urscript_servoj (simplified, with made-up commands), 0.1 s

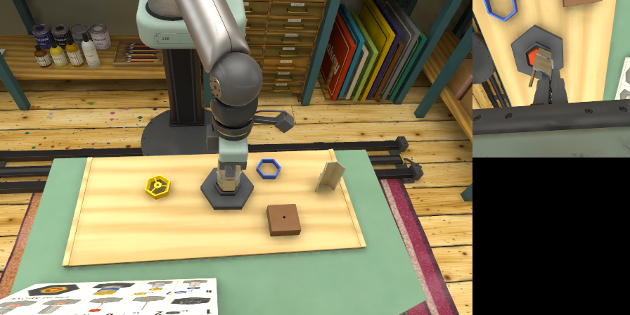R joints 4 50 26 79 -25 56 -60, 642 131 862, 0 -1 -100, 100 -3 0, 2. Torso joints 491. Camera 1034 85 1401, -61 9 -78, 8 100 5
servoj([0.0628, 0.8770, 0.4573, 1.3860, -0.4295, 0.9755, -1.0436])
rq_move(251)
set_torso([0.491])

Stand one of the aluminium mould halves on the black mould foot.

servoj([0.0642, 0.8737, 0.4555, 1.4022, -0.4307, 0.9631, -1.0384])
rq_move(255)
